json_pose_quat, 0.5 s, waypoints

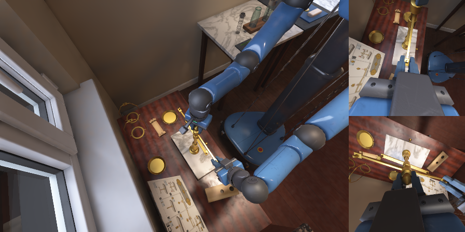R 708 -9 359, 0 0 -100, -50 87 0, 26. L 705 143 305, 2 -67 -74, -100 -3 0, 13. Base. Camera 909 241 1054, -18 -45 -88, -87 48 -6
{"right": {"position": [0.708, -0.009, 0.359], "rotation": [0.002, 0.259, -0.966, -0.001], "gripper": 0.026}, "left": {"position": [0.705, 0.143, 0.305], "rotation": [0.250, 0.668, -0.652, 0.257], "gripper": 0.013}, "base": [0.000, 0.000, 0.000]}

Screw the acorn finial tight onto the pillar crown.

{"right": {"position": [0.708, -0.009, 0.360], "rotation": [0.002, 0.300, -0.954, -0.001], "gripper": 0.036}, "left": {"position": [0.705, 0.143, 0.306], "rotation": [0.250, 0.669, -0.651, 0.257], "gripper": 0.000}}
